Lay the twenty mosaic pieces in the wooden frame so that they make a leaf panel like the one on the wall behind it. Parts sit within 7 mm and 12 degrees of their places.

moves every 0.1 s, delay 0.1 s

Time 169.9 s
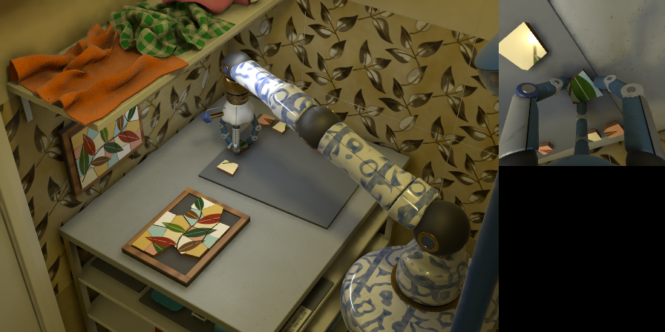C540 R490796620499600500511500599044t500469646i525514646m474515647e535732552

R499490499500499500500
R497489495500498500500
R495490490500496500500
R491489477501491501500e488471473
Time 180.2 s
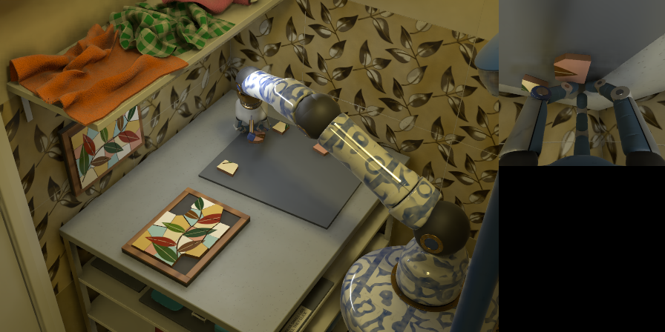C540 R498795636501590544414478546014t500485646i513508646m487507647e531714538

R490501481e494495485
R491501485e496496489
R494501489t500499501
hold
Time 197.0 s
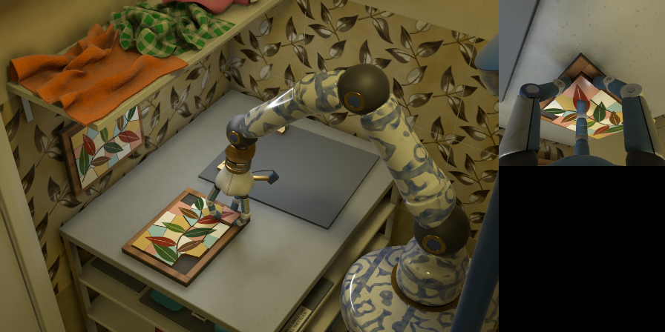C540 R485794548486599498463493407041t500472647i525515646m475514647e550683517

Ri502501500m498501500
Rt500497500i500500499
Ri499500500
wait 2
R499499499t500498500i501500500m499501500
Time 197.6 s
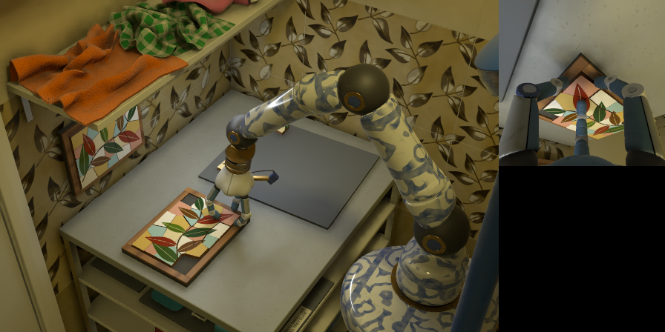C540 R485794548486599498463493407045t500469647i525515646m473515647e550683517

R499496499
R499493500
R499490501t500499500i503502500m498501500
R500490504500501500500t500499500m498501499
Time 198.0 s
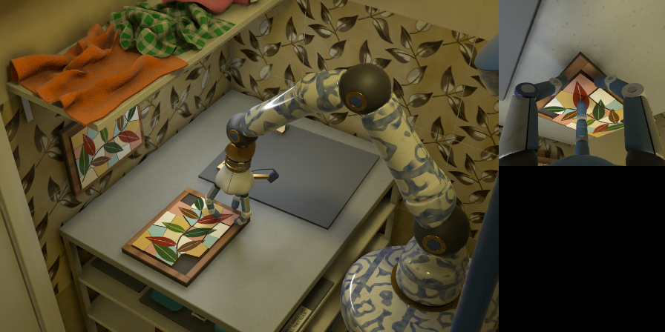C540 R485791548486599498463493407047t500467647i526515646m472516647e551682517

R502491510500502500500
R507492523500504499500
R512493536499507498500e502502510
R516495546499509497500
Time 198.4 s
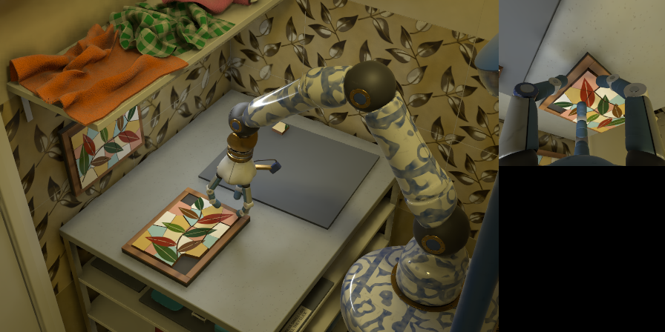C540 R488787555487599498459493409051t500467647i529517646m471517646e553682519

R518496552499510497500
R519497555500510497500
R519499555500510497500
R518500554500510497500
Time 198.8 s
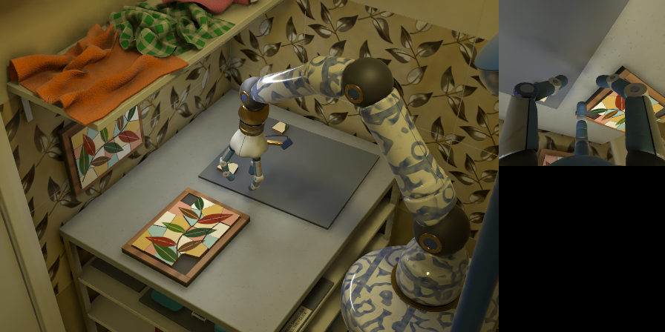C540 R497785578491600498446494416051t500467647i529517646m471517646e552686529

R518501554500510498500
R519502555500510498500
R519503555500510497500
R518504554501510497500
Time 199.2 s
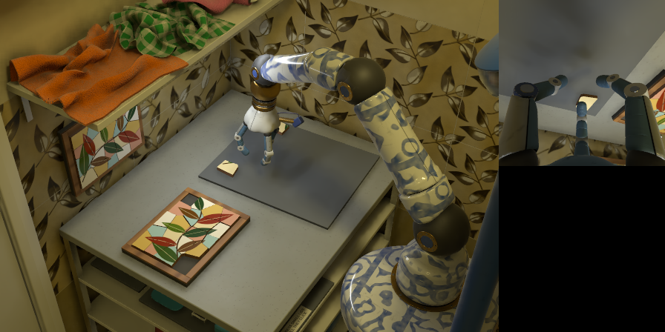C540 R506785602494600498434495425051t500467647i529517646m471517646e552695541

R518504554501510497500
R518505553501510498500
R517508551501509498500
R514509544501508498500
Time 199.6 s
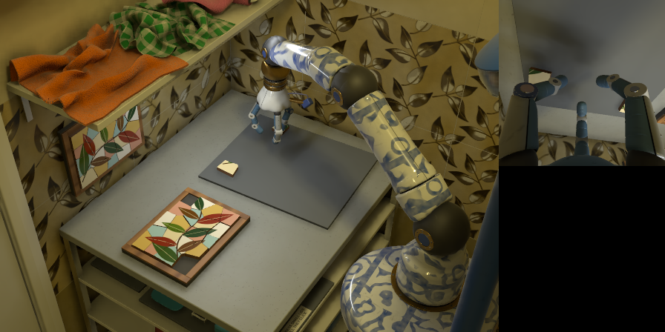C540 R515787625498600499423498436051t500467647i529517646m471517646e552712556

R510509535501507498500
R506508522501504499500
R502508511501502500500
R500505503
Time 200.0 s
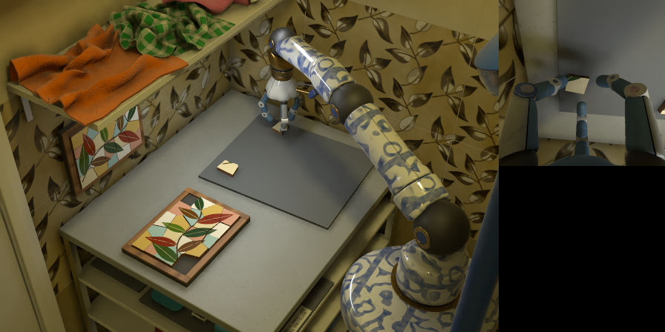C540 R520791638500600499418500443051t500467647i529517646m471517646e554727565

R499502501
hold
hold
R498505499
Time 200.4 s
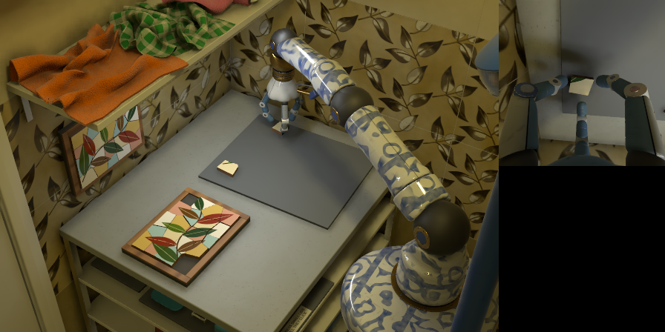C540 R520791639500600500418500443051t500467647i529517646m471517646e554727565

R497510499
R497512500
R498510500t500503500i498499500m502499500
R499506500t500506500i496498500m504498500
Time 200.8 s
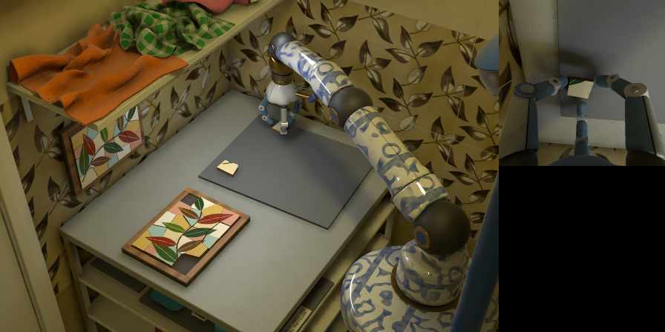C540 R519796639500600500418500443050t500467647i529517646m471517646e554729565

R499503500
R499502500t500506500i496497500m504498500
Rt500500499i501500500m504498500
Ri501500500m504498500
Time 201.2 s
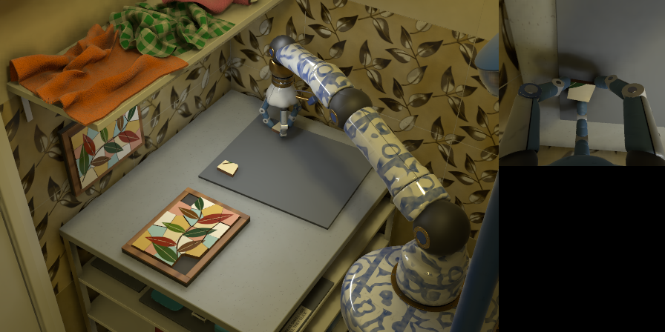C540 R520796639500600500418500443043t500471647i527516647m475514647e554729565

Rt500504499i497498499m502499499
Rt500509498i491495497m505497498
hold
Rm506497498
R499499499i493494498
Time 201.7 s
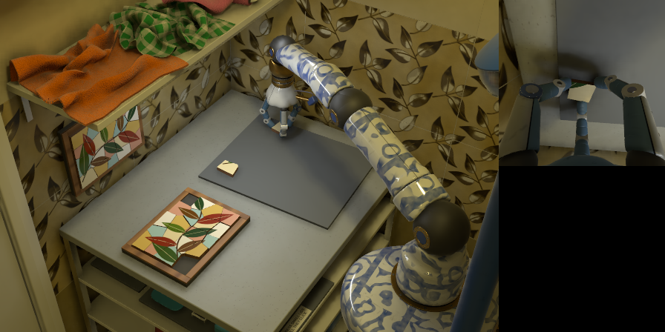C540 R520797639500600500418500443040t500474646i525516646m475514646e554729565

R499496499t500505499
R499492499i493495498
R499490499t500501500i496500499m505497498
R497489496i496501499
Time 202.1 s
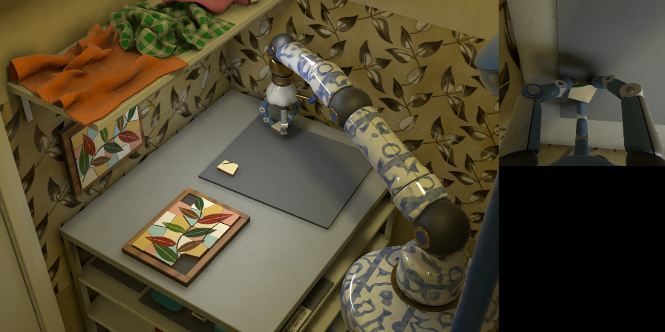C540 R519794639500600500418500443037t500475646i524512646m475514646e554728565

R493489492t500502499
R484489481499500500500
R476490470498499499500m506498498
R469490461498499499500e483475476
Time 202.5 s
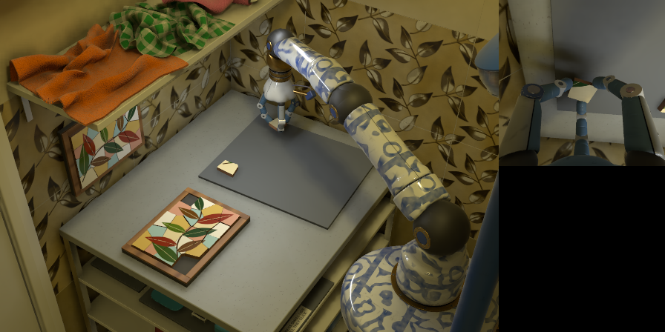C540 R515789633500600499418499443038t500476646i524514646m475513646e551720560

R466492457498499499500e482477473
R464494455498499499500i495500498
R464496455497499500500
R463497454497499500500t500501500i495500499
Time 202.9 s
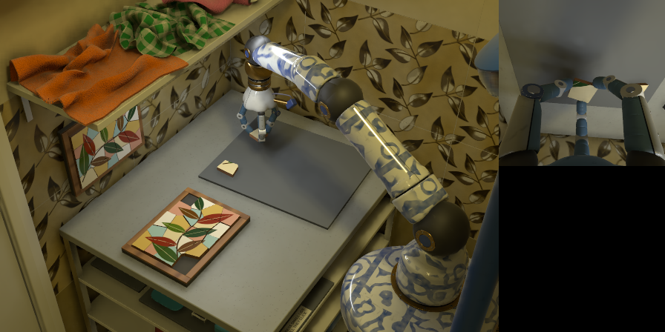C540 R498786612501600496419498442037t500476646i524514646m475513646e543711548

R463498454497498499500i495499499
R464499455497498499500m506499498
R464500455497499500500
R464501455497499500500
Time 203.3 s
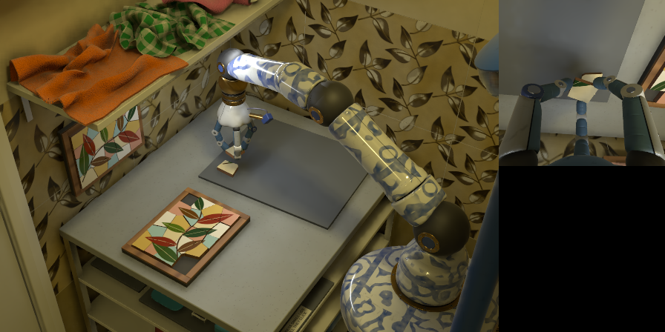C540 R483785592501600492420496440038t500476646i524515646m476513646e537708540

R464502455497499500500
R464504456497499500500
R465505457m506499498
R470506463498499500500
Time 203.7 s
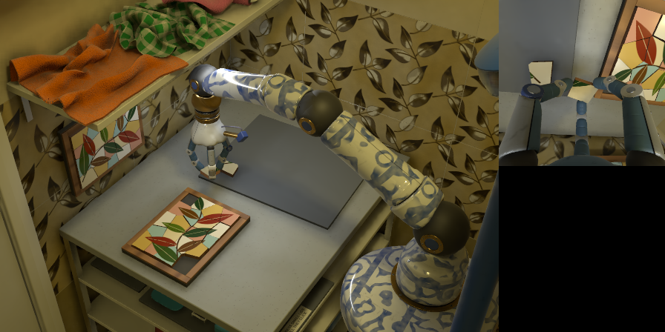C540 R469786576502599489421495439038t500476646i524515646m476513646e530711532

R476508471498499500500m507499498
R484508482
R491508490
R496505496499500500500
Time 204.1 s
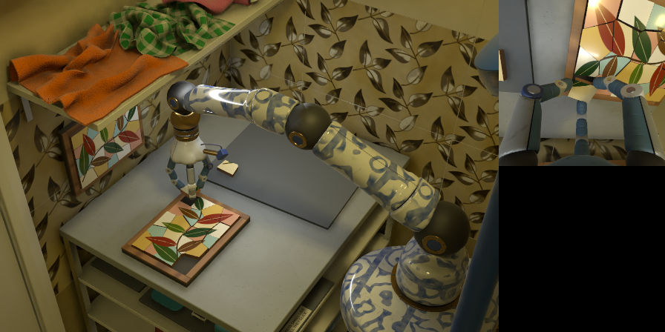C540 R460789565502599487422494438038t500476646i524515646m476514646e526714530

hold
hold
hold
hold
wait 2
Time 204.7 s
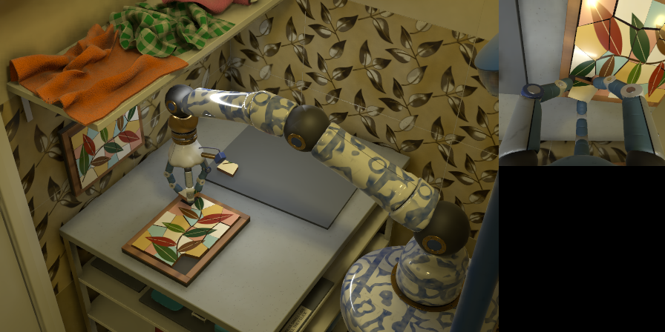C540 R460789564502599486422493438038t500476646i524515646m476514646e526715530

hold
R499501501500498500500
R499501501500496500500
R499502502500493499500t500500499
R499502503500491499500
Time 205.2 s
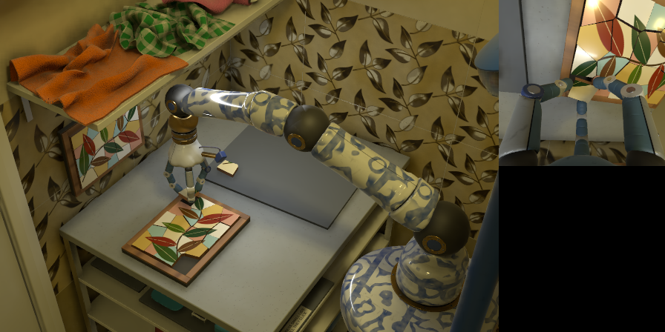C540 R460789565503599486425493434038t500476646i524515646m476514646e526716530

R498502503500491499500
R498501502500492499500t500502499i496497498m503498499
R498502501500494499500t500503500m504498499
R499502501500496499500t500503499i495497498m505498498
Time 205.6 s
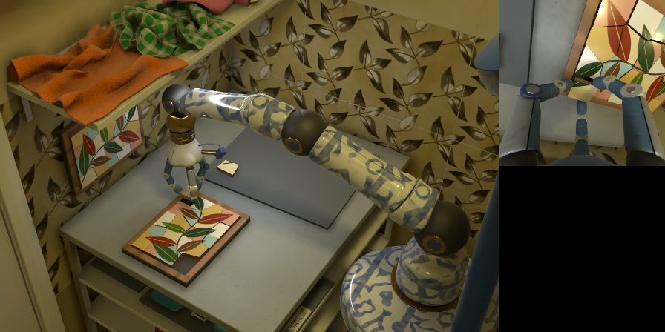C540 R460790566506599487434494425037t500476646i524514646m476513646e525720532

R499503500500498500500t500504499i494497498m506498498
R498505500
R498506500
R499508500i494498498
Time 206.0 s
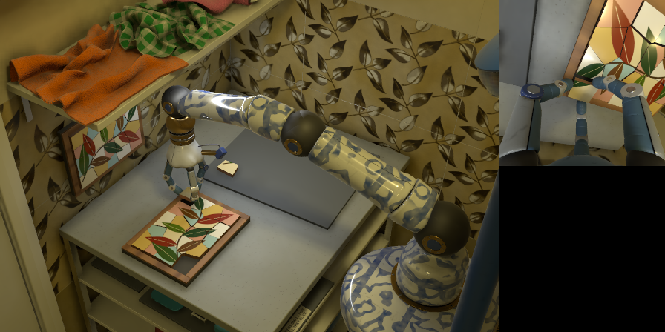C540 R460791566506599487435494424037t500476646i524514646m476513646e524720532

R499507500m506498498
R499505500
R498504499t500502500i495499499m505499499
Rt500501500i497499500m503499500
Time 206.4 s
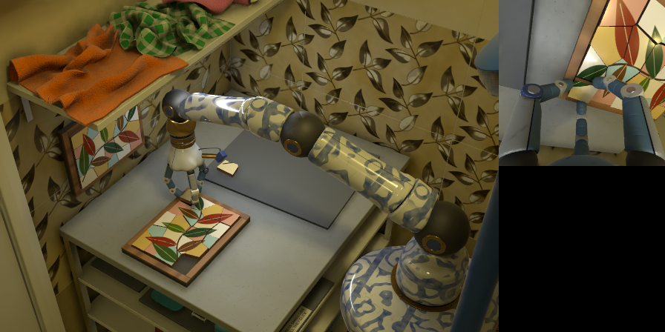C540 R460794566506599487435494424037t500476646i524514646m476513646e524720532

Ri499500500m501500500
R499501500t500500499i500500499m500500499
Rt500499499i501500499m499500499
Rt500498500i502501500m498501500
Rt500497500i502501500m498501500
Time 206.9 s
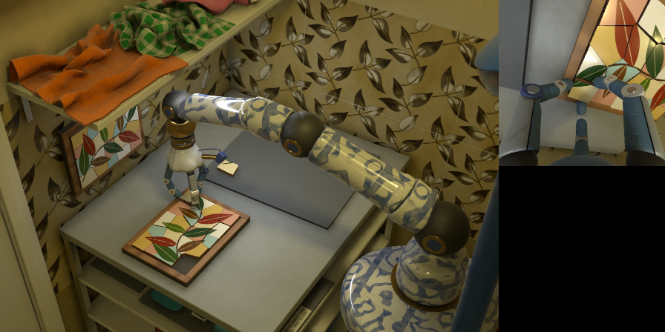C540 R460794566506599487435494424039t500476645i525514646m474514646e524720532

Rt500496500i502501500m498502500
Rt500495500i501501500
Rm499501500
hold
